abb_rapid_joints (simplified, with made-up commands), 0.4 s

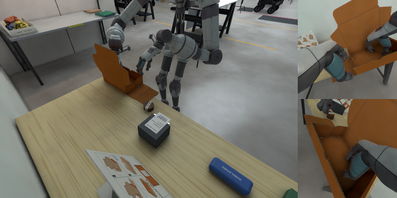R joints 47 35 -58 101 39 -58 16, 643 -43 24, 0 -1 -100, 77 63 -1, 44, tips 21 26 153, 30 91 155, 6 90 155. L joints 12 24 -20 130 6 -79 39, 546 136 121, 15 -15 -98, -99 -10 -14, 58, tips 21 -20 153, 30 -101 155, 5 -95 154. Torso joints 552. Base. Camera 1155 769 643, -53 -52 -67, -69 73 -2
T_ROB_R: MoveAbsJ [47.4,35.2,-58.3,100.8,39.3,-57.5,15.6], v10, fine, tool0;
T_ROB_R: g_MoveTo 44.4;
T_ROB_R: Set_thumb [21.0,25.8,153.3];
T_ROB_R: Set_index [29.8,91.0,154.8];
T_ROB_R: Set_middle [6.0,90.2,154.6];
T_ROB_L: MoveAbsJ [12.3,24.0,-19.7,129.8,5.7,-79.5,39.3], v10, fine, tool0;
T_ROB_L: g_MoveTo 58.0;
T_ROB_L: Set_thumb [21.3,-19.9,153.0];
T_ROB_L: Set_index [29.7,-101.5,154.5];
T_ROB_L: Set_middle [5.5,-95.1,154.3];
Set_torso [552.4];
Set_base [0.0,0.0,0.0];

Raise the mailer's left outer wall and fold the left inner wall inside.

T_ROB_R: MoveAbsJ [47.8,34.5,-59.0,99.6,39.0,-58.7,15.4], v30, fine, tool0;
T_ROB_R: g_MoveTo 50.0;
T_ROB_R: Set_thumb [20.8,25.9,153.3];
T_ROB_R: Set_index [30.9,102.1,155.7];
T_ROB_L: MoveAbsJ [6.5,26.5,-6.9,128.2,24.3,-72.2,42.0], v150, fine, tool0;
T_ROB_L: g_MoveTo 56.6;
T_ROB_L: Set_thumb [21.5,-19.1,153.0];
T_ROB_L: Set_index [30.1,-97.8,154.5];
T_ROB_L: Set_middle [5.5,-95.9,154.2];
Set_torso [551.4];
Set_base [0.0,0.1,0.0];
